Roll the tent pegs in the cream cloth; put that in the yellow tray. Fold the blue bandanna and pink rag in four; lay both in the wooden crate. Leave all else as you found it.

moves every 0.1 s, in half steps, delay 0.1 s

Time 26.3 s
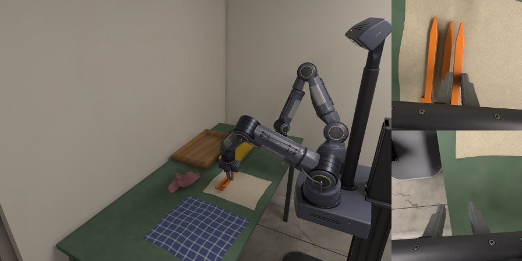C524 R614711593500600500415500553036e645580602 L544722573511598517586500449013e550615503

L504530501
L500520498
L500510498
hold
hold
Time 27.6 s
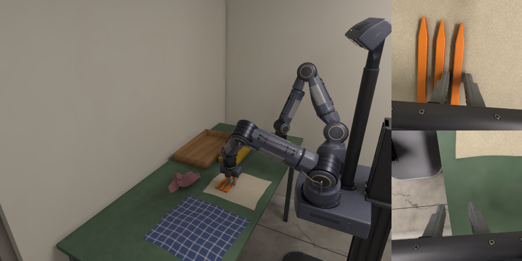C524 R614711593500600500415500553036e645580602 L545730574511598518584500446024e549620506

L502498500
L502496500
L502492499
L502478499
R500498498 L500468498500500500503
R492500500 L497476497500500500503
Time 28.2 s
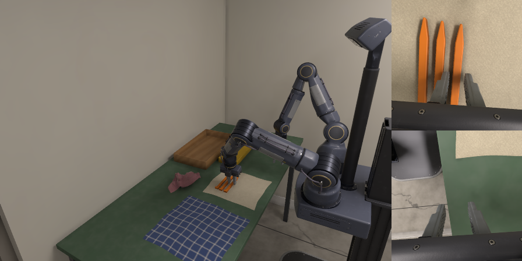C524 R614711593500600500415500553036e645580602 L545728574511598518584500446024e549618505

R476500505 L489486495498500501500
R454502512 L477492492496500501500
R435502515 L467490492496500501500
R417502519 L462488489493500502500
R406502523500500500500 L456486487493500504504
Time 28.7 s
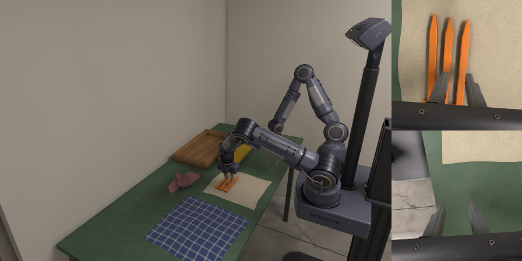C524 R605711596500600500415501553036e641583604 L540724572511598515584499446027e549617504

R404504524499500498500 L452486486493500504500e493512494
R402504524 L450486486493500502500
R400504523 L450484486493500502500
R402504522 L454484487493500504504
R402504524 L454484487493500504500
